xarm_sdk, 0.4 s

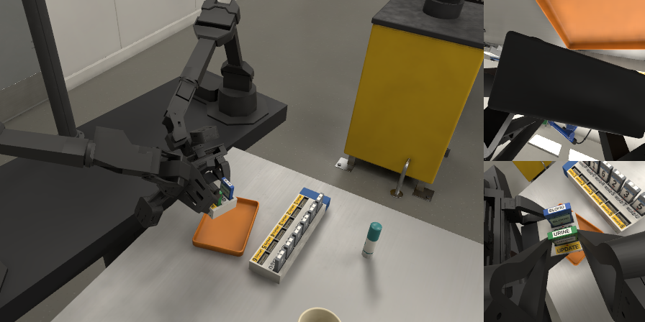R 393 -34 1007, 7 66 -75, 97 -22 -11, 34. L 380 -7 962, 79 -19 -59, 19 98 -6, 65. Camera 852 -540 1644, -47 62 -63, 78 62 3
right.set_servo_cartesian([393.1, -33.6, 1007.0, -171.9, -40.7, 71.7])
right.set_gripper_position(437)
left.set_servo_cartesian([380.4, -6.7, 962.4, -174.3, 53.9, 173.5])
left.set_gripper_position(834)

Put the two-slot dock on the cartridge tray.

right.set_servo_cartesian([392.6, -33.3, 1007.0, -172.0, -40.8, 72.1])
right.set_gripper_position(630)
left.set_servo_cartesian([379.9, -7.0, 962.4, -174.3, 53.9, 173.4])
left.set_gripper_position(765)
